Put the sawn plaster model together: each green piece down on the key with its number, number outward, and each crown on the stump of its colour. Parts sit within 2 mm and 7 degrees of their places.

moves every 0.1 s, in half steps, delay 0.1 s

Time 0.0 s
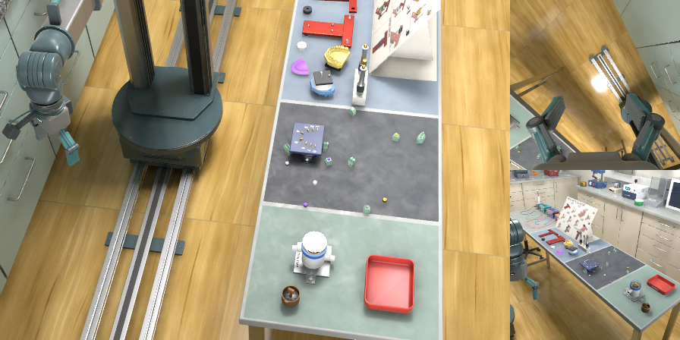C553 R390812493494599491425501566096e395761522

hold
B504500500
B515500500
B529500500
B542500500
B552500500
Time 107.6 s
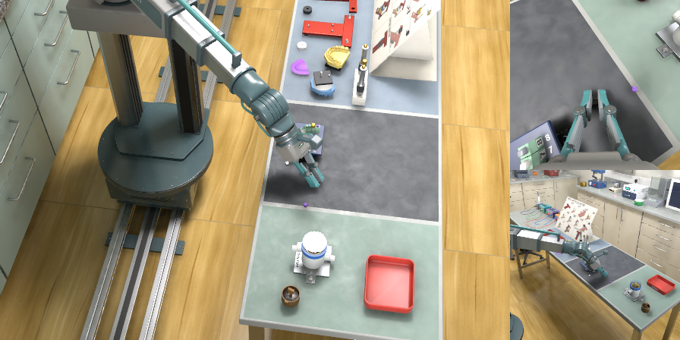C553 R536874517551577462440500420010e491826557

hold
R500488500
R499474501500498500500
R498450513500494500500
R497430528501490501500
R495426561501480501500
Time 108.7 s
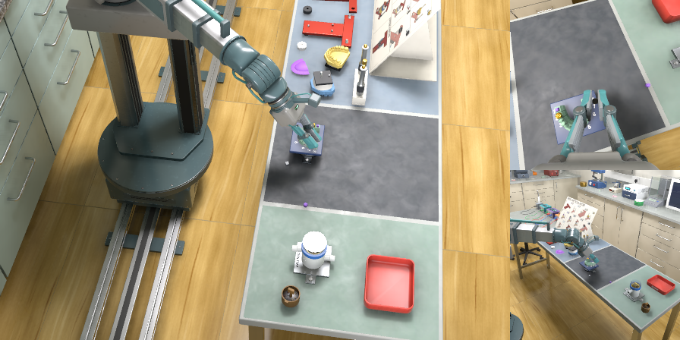C553 R534857537557578475461499408010e485811568

R500508514
R500506503
hold
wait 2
R499502501
R499504501499502499500
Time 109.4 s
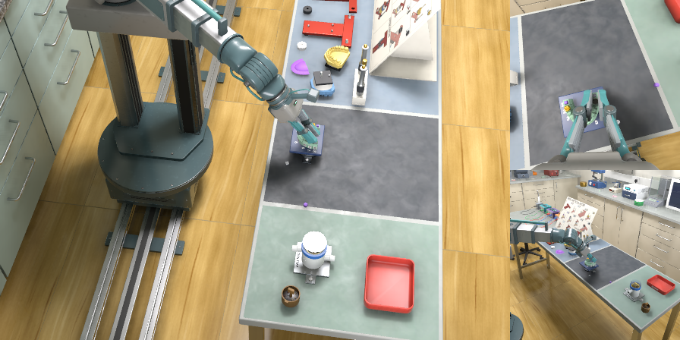C553 R534858540559578478465500406010e483812571

R499504501
R499506501
R500506500
R500508500
R500508500
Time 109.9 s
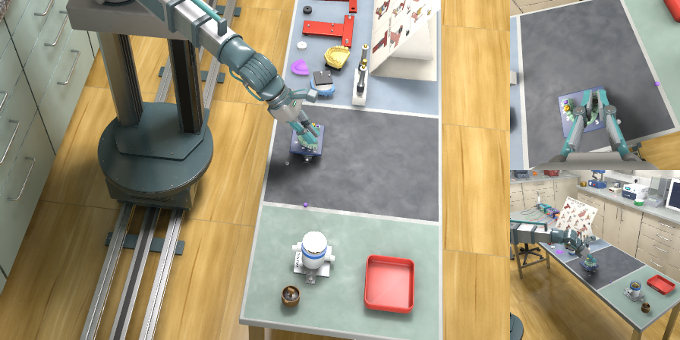C553 R534859540559577477464500407010e483813572

R500510500
R500508500
R503506500
hold
hold
R501506499501500501506
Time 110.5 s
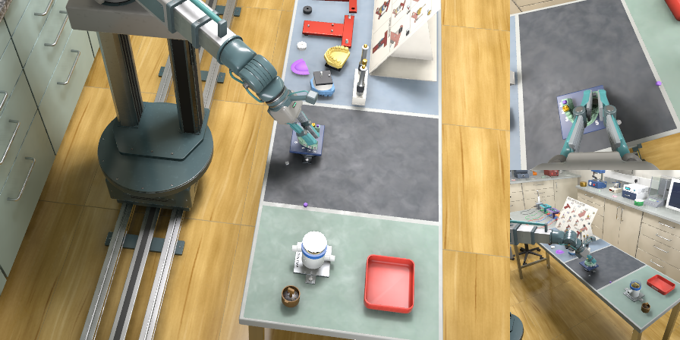C553 R534860540559577477464500407010e483814572

hold
R501504499500500500500
hold
hold
hold
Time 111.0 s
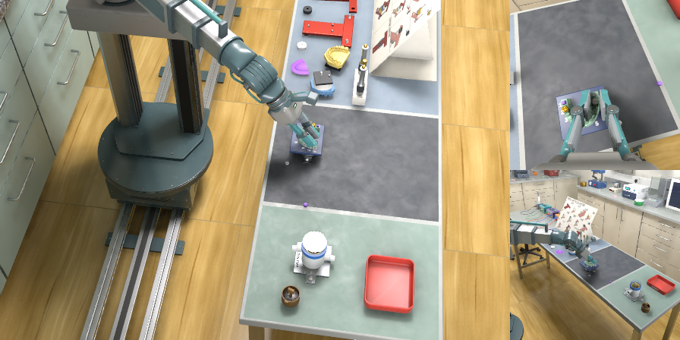C553 R534861540559577477464500407016e483815571

R500490500
R499480499
R499460487500502500500
R496452470500506500505
R494466436501512501500
R489494408501518501500
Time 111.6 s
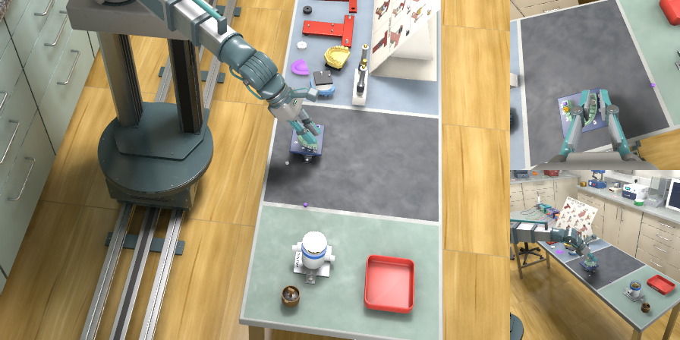C553 R533855538559577476463500407016e483810570

R488522387501520501500
R485540378500522503500
R487548382499522501500
R485550389500522500500
R489544408500518500500
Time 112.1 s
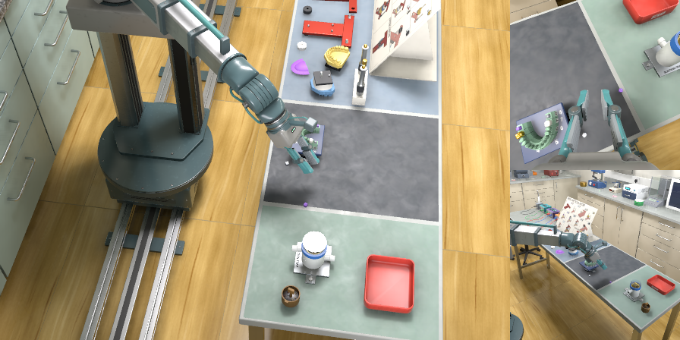C553 R531859515554578469450500414021e485813552

R490540429500514500500
R495532457
R496522479499506501500
R497512491
R499506499
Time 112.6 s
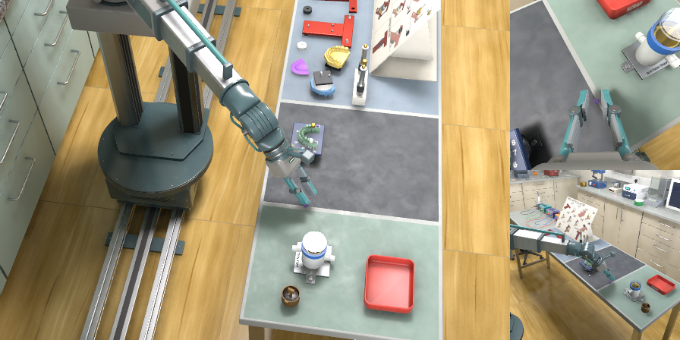C553 R529867500551578464442500419021e486820541

R500502500500500500500
hold
hold
R500506500
R500514500499500499500
R500524500
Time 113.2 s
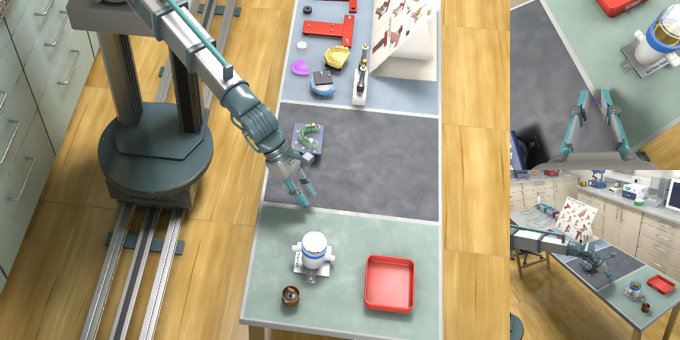C553 R529868500550578463441500419021e486821541

R499528501
R500526500
R500520500
hold
hold
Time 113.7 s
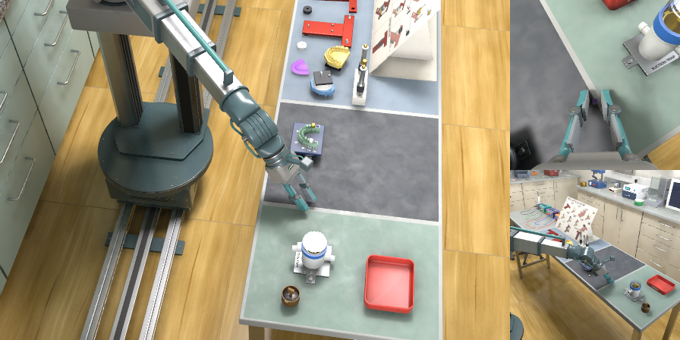C553 R529873500551578463441500419021e486826541

hold
R500500500500500500489
hold
hold
hold
R500500500500500500497
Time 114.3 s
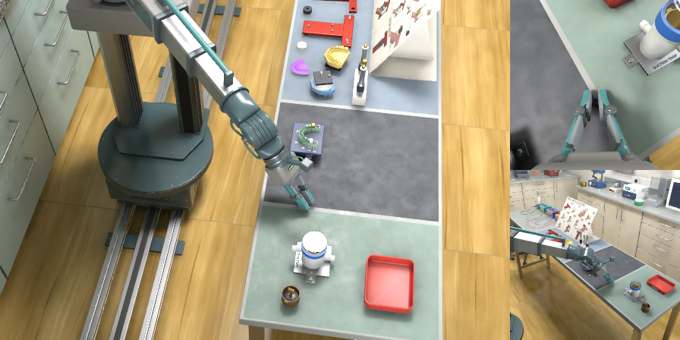C553 R529874500551578463441500419011e486826541

hold
hold
hold
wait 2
R500490500
R501478504500498500500
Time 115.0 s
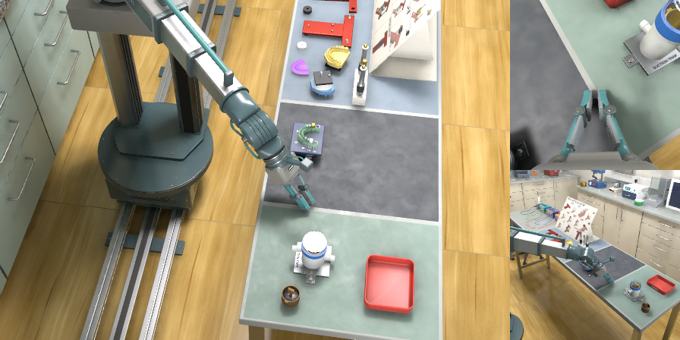C553 R529874500551578463441500419010e486826541

R504460518501494501500
R508448540501488501500
R513444568501482501500
R517450595501474501500
R520458614503468503500
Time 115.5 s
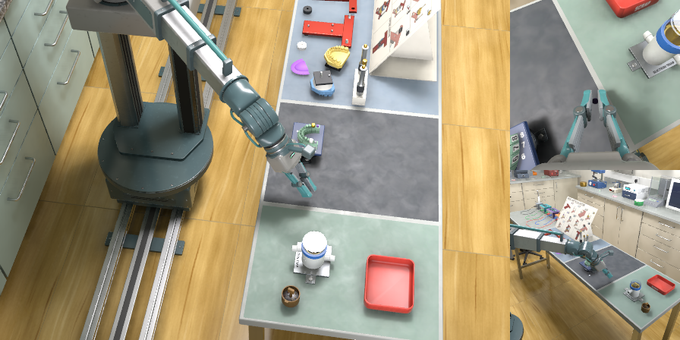C553 R530864508553579468448500415010e486816548

R523464622501466501500
R524468624501464501500
R523468625500464500500
R523472622500464500500
R520478616500466497500
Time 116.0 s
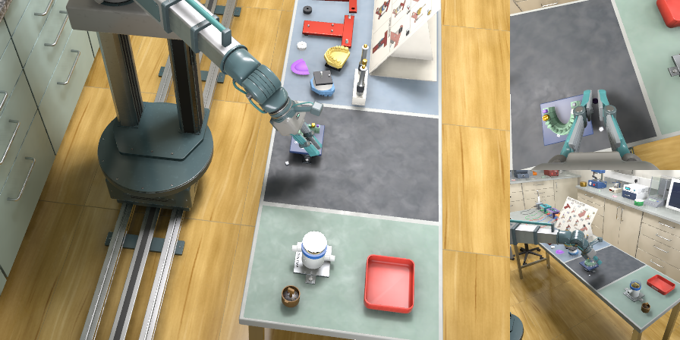C553 R536856535558579483472500404010e486810566

R518496597500472497500
R514510575500478497500
R509520544
R505520520501494499500
R501514504
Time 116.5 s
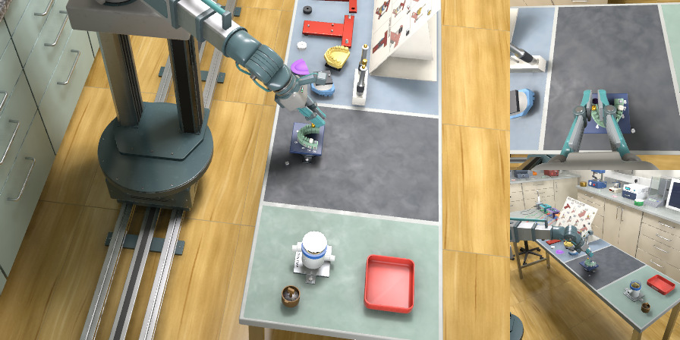C553 R539856553561579492488499401010e486810575

hold
hold
hold
R497500500
R497502500
R497502500
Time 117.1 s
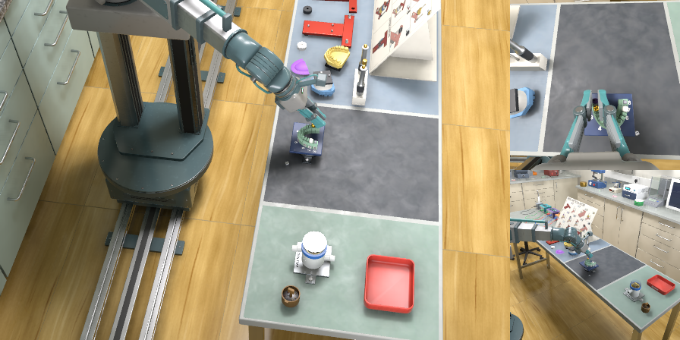C553 R539858553562578493489500401010e486812575

R499504499499500499500
R499506499
R500508500
R500510500
R500510500
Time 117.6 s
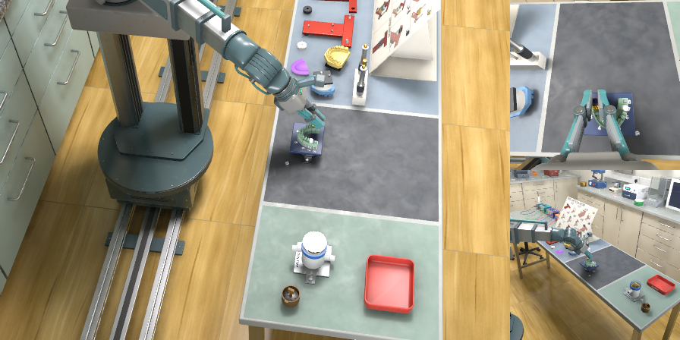C553 R538859553562578493489500401010e486813575

R500508500
hold
hold
R501506499501500501506
hold
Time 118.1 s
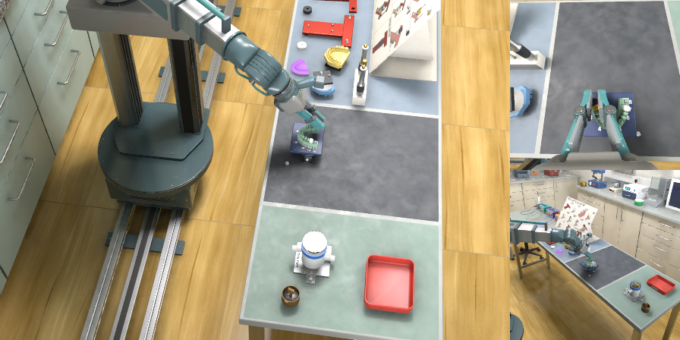C553 R538860553562578493489500401010e486814575

hold
R501500501
hold
hold
hold
